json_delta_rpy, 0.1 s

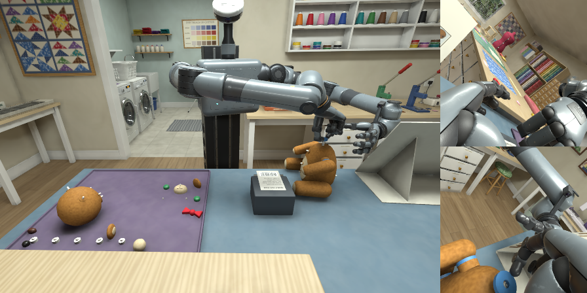R 501 219 179, 9 7 -99, -18 98 6, 13, tips 18 26 108, 26 65 110, 6 45 63, -14 43 57. L 512 276 207, -34 -94 0, -94 34 0, 96, tips 17 31 112, 31 -123 112, 6 -124 114, -20 -124 110. Base. Camera 1067 -293 469, -88 22 -42, 24 97 -2

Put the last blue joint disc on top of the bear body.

{"right": {"position": {"x": -0.2, "y": -0.2, "z": -1.0}, "grip": 0.00}}
